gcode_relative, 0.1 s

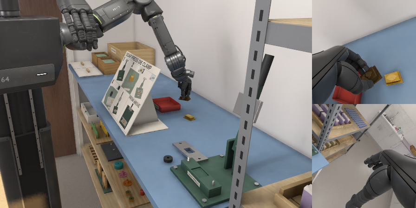R 469 74 433, 0 0 -100, 100 0 0, 81, tips 13 -10 103, 18 89 104, 3 90 105, -11 90 102, -24 88 86. L 208 644 109, 1 0 -100, 39 -92 1, 18, tips 11 -22 104, 18 -53 105, 3 -52 106, -8 -36 48, -18 -35 43. Base. Camera 1084 -178 532, -75 56 -36, 60 80 1

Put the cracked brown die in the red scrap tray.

T2 G91 G1 X-20.3 Y1.2 Z-3.3 A0.0 B0.0 C3.7 S3.1
